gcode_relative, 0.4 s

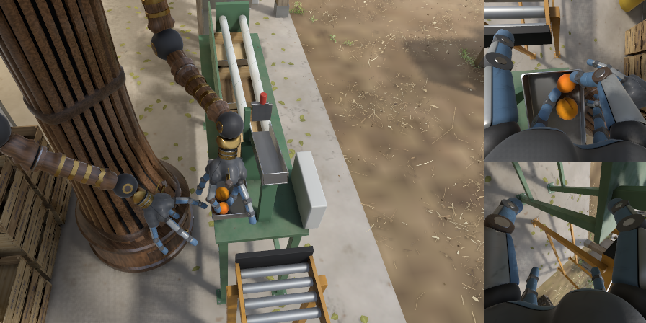R 516 -96 -13, 59 28 -75, 80 -34 50, 195, tips 0 -110 179, 109 0 179, 0 109 179, -109 0 179. L 645 -15 181, 22 -37 -90, -10 -93 36, 32, tips 0 26 178, 122 0 175, 0 -26 178, -116 0 177. Camera 1063 -503 1221, -36 50 -78, 79 62 3

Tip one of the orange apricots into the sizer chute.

T2 G91 G1 X1.4 Y3.3 Z16.6 A0.0 B0.0 C0.0 S17.3
T2 M100 (index) -1.0 0.0 0.4
